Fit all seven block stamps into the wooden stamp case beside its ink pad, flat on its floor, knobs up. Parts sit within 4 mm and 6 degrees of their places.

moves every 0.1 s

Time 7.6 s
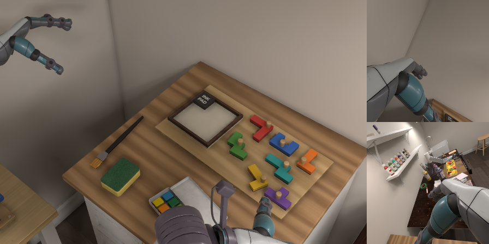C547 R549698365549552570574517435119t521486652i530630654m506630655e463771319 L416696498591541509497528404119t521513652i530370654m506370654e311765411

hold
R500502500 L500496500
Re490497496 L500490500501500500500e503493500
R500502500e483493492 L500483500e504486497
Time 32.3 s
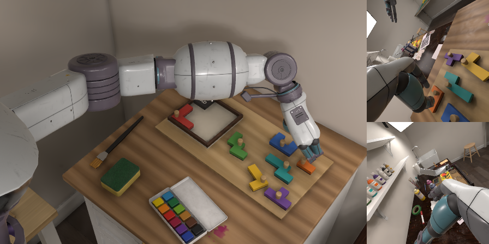C547 R616698328563552558559517421119t521486652i530630654m506630655e508765298 L578749453532594511463502593013t522466653i523418655m509446593e445690456

L500508498
L500513498
L500513499i500502500
L500512499500500501500t500497500i501504500
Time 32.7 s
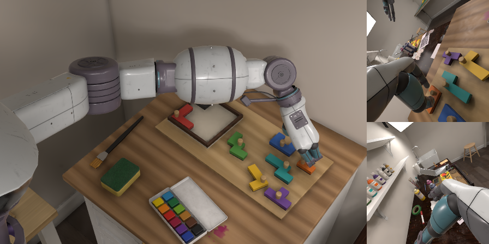C547 R616698328563552558559517421119t521486652i530630654m506630655e508765298 L578753452532594511463502593013t522466653i523418655m509446593e446692455

L500508500
L500504500t499497501i500503500
L500503500t499500500i500502499
Lt500496499i501506498m500500498
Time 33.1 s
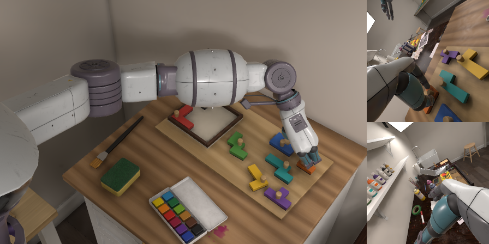C547 R616698328563552558559517421119t521486652i530630654m506630655e508765298 L578755452531594511463501593008t521463653i523422655m509446593e446693454

Lt500499500i500499500m500499500
Lt500497499i500502500
Lt500502500i499496501
Lt500498501i500502501m500500501
Lt500498501i500502501
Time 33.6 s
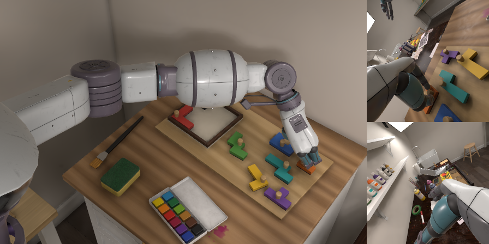C547 R616698328563552558559517421119t521486652i530630654m506630655e508765298 L578756452531594511463501593007t521461653i524423655m509445593e446693454

Li501504500
Lt500494500i501506500
Li501506500
Lt500498499i500502499
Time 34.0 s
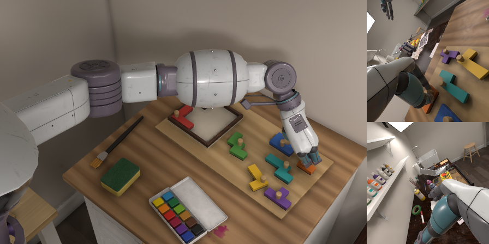C547 R616698328563552558559517421119t521486652i530630654m506630655e508765298 L578755452531594511463501593002t521458654i524427656m509445593e446693454

Lt501495498i501505498m500500498
Lt501491496i501508496m500501496
Lt501490497i501509497
L500497500i501509497m500500496
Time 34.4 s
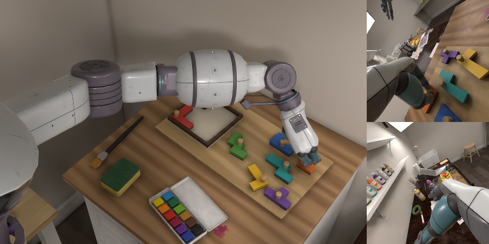C547 R616698328563552558559517421119t521486652i530630654m506630655e508765298 L578756452531594511463501593000t522457653i524427655m509446590e446693454

L499493500m500500496
L499487500m500500496
L500482500m500500496e498489505
L500479500e498487506
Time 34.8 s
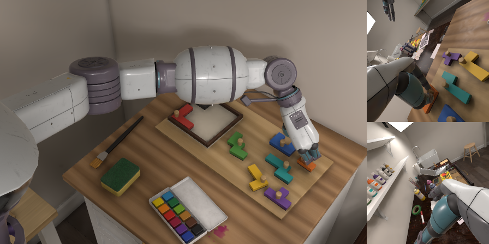C547 R616698328563552558559517421119t521486652i530630654m506630655e508765298 L578751452532594511463501593000t521457653i524427655m509446585e446691456

L500479501m500500496e498488505
L500485500
L500489500m500500496
hold
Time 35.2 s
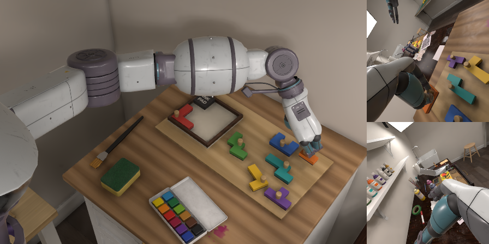C547 R616698328563552558559517421119t521486652i530630654m506630655e508765298 L578744452532594511463501593000t521457653i524427655m509446581e445687457

hold
Lm500498499
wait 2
L496499501500497500500
L492497503500494500500
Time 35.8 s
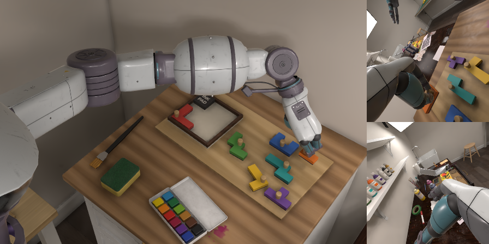C547 R616698328563552558559517421119t521486652i530630654m506630655e508765298 L578744452531594512462501592001t521457653i524427655m509444579e444687458

L486496505500490500500
L481496506500487499500
L476497507500483499500
L473497508499481499500e459495518
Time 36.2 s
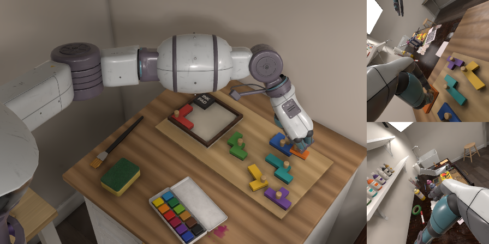C547 R616698328562552558559517421119t521486652i530630654m506630655e508765298 L571743455529594517446501584001t521457653i524427655m509444579e433687463

L472497508499480499500
L472498509499480499500
L473499509500480500500
L473498509500480500500
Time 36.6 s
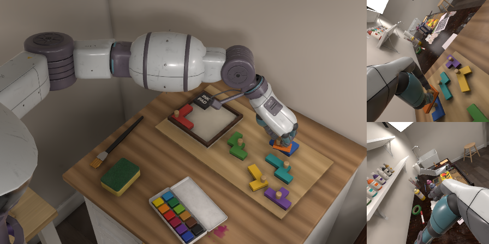C547 R615698328562552558559517421119t521486652i530630654m506630655e508765298 L559742458523594524425502566001t521457653i524427655m509444579e417684469

L473497509500481499500
L473499509499481499500
L473499509499480500500e472497505
L473500509500480500500e474498504
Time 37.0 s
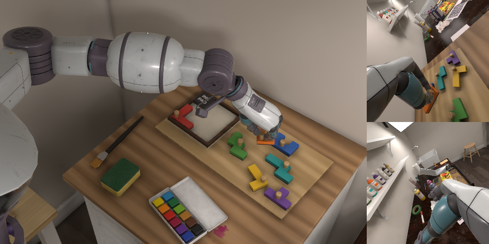C547 R615698328562552558559517421119t521486652i530630654m506630655e508765298 L548741462517594529410503543001t521457653i524427655m509444579e405683472

L473500509501480500500
L473502509500480500500
L473501509500479500500
L474501510500480500500
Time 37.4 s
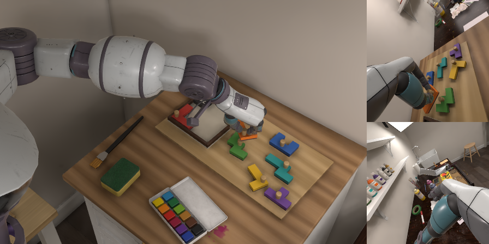C547 R616698328562552558559517421119t521486652i530630654m506630655e508765298 L537741466508594532401503516001t521457653i524427655m509444579e395684472

L474502509501480500500
L473502510501480500500
L473502509501480500500
L474503509500480500500
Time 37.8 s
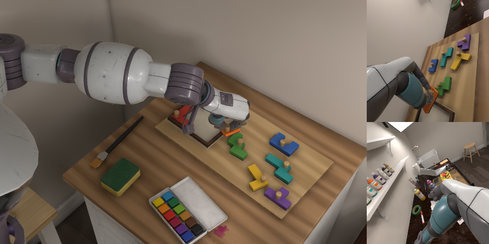C547 R616698328562552558559517421119t521486652i530630654m506630655e508765298 L525742470500594533401504488001t521457653i524427655m509444579e387688471

L476504508500481500500e490503498
L479504508501484501500
L483504506501487501500
L487505505500490501500
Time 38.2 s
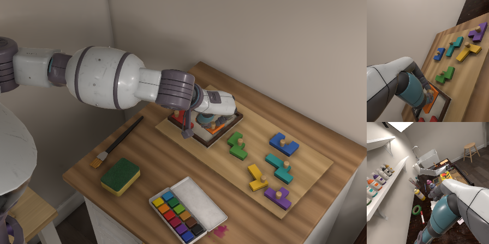C547 R615698328563552558559517421119t521486652i530630654m506630655e508764298 L516744473492594532406504466001t521457653i524427655m509444579e383689471

L492507502500494501500
L495509502501497501500
L498512500
L499511500500499500500
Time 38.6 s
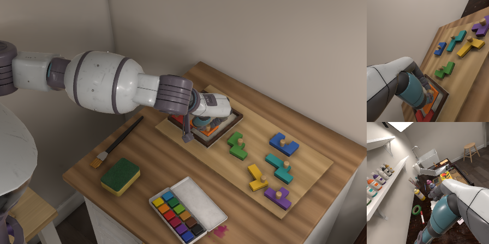C547 R616698328562552558559517421119t521486652i530630654m506630655e508764298 L514747474489594532408503460001t521457653i524427655m509444579e382691470

L501508500
L500506500
L500504500
hold
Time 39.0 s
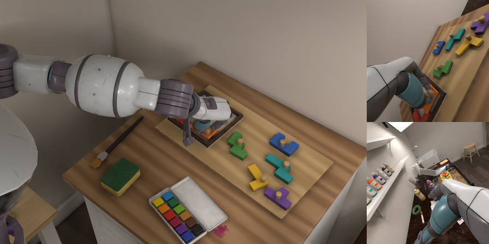C547 R616698328563552558559517421119t521486652i530630654m506630655e508764298 L514750474489594532408503460001t521457653i524427655m509444579e382693469

hold
hold
L500501501
L500502503
L499504503
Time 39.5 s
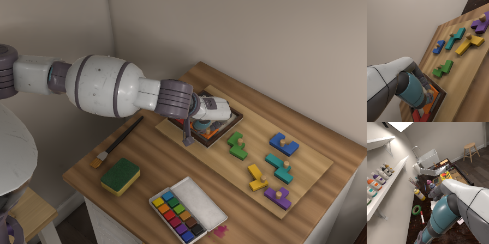C547 R616698328563552558559517421119t521486652i530630654m506630655e508764298 L514750475489594532408503460001t521457653i524427655m509444579e382693469

L500505501
L500506500
L500506499
L499506499501501500500
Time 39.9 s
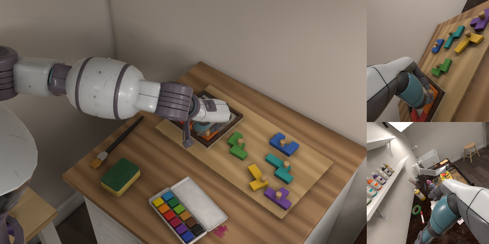C547 R616698328563552558559517421119t521486652i530630654m506630655e508764298 L514753475489594532408503460001t521457653i524427655m509444579e382694469

L499506498t502491498
L499506498
L499505498
hold
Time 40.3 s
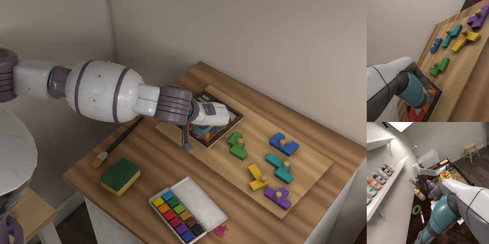C547 R616698328563552558559517421119t521486652i530630654m506630655e508764298 L513755474490594532408504461001t522457653i524427655m509444579e382695469

hold
hold
Lt501496499i501505499
L500501500t500501500i500501500
Li500499500
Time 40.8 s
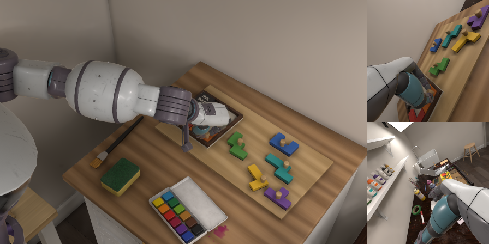C547 R616698328563552558559517421119t521486652i530630654m506630655e508764298 L513755474490594532408504461002t521457653i524426655m509444579e382695468

Lt500501500
Lt500501500i500499500
Li500499500
Lt500505500i499495500m500500501
Lt500506500i499494500m500499504
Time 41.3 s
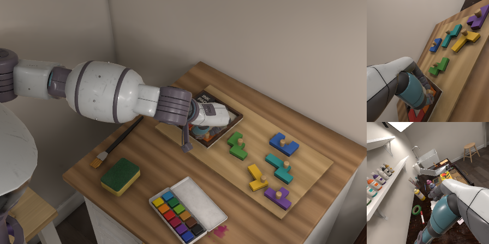C547 R616698328563552558559517421119t521486652i530630654m506630655e508764298 L513755474490594532408503461006t521460653i524424655m509444579e382695468

Lt500505500m500502508
Lm500504507
Lm500502508
Lm500500506
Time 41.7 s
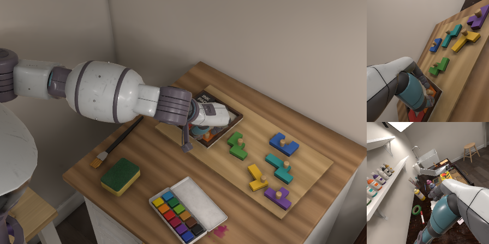C547 R616698328563552558559517421119t521486652i530630654m506630655e508764298 L513755474490594532408503461011t521465653i523419655m509447587e382695468

L500499500
L500495500m499500503
L500490500t500501500i500499500m499500502
L500485500e499490504
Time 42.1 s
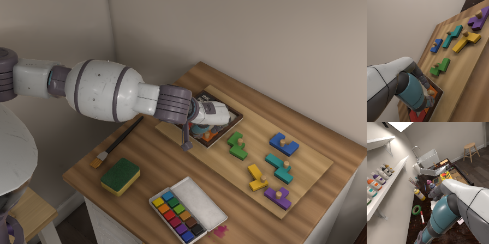C547 R616698328563552558559517421119t521486652i530630654m506630655e508764298 L513753474490594532408504461012t521465653i523419655m508446592e382694469

L503483499
L510483496500501500500
L520485490499502500500
L529486486499502500500
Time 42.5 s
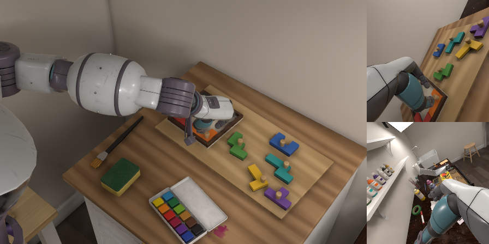C547 R615698328563552558559517421119t521486652i530630654m506630655e508764298 L517747472490594532408504462013t521466653i523418655m508446593e385692470

L538487483500503500500
L544489479500504501500e546499499
L548492477499504501500e550498497
L549494476499504500500e550499494
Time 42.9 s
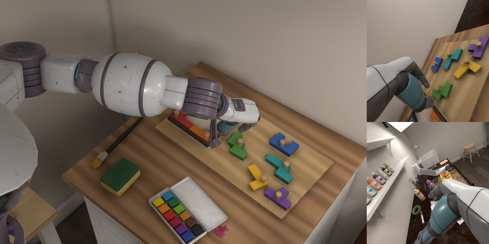C547 R616698328563552558559517421119t521486652i530630654m506630655e508765298 L534742464491594532406502466013t521466653i523418655m508446593e402692469

L549497477500504500500e549502491
L548500476500504500500e548503488
L546502478500503500500e545503487
L542505479500503500500e540503486
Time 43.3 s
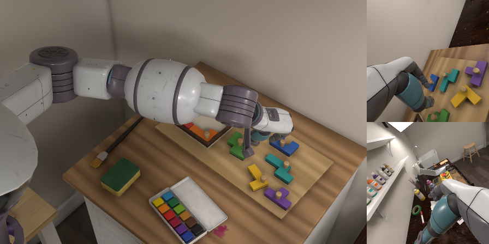C547 R616698328563552558559517421119t521486652i530630654m506630655e508764298 L553742455492595531404501471013t521466653i523418655m508446593e422692465

L535509483500503500500e532505487
L527512487e524506489
L519513491500502499500
L511515494
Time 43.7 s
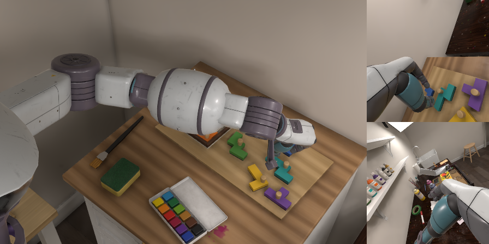C547 R616699328563552558559517421119t521486652i530630654m506630655e508765298 L565746449492595531404501474013t521466653i523418655m508446593e434694460

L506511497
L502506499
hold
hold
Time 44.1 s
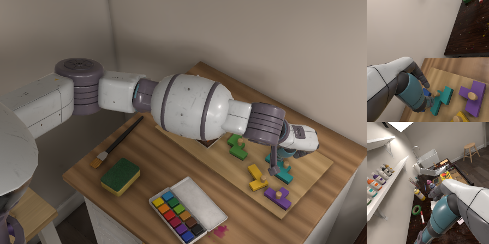C547 R616698328563552558559517421119t521486652i530630654m506630655e508765298 L567749449493595532403501474013t521466653i523418655m508446593e435696459

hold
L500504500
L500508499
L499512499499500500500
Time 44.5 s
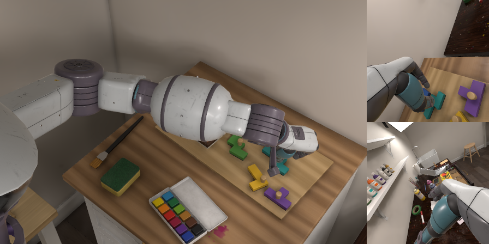C547 R616698328563552558559517421119t521486652i530630654m506630655e508765298 L566751448493595531403501474013t521466653i523418655m508446593e435697459

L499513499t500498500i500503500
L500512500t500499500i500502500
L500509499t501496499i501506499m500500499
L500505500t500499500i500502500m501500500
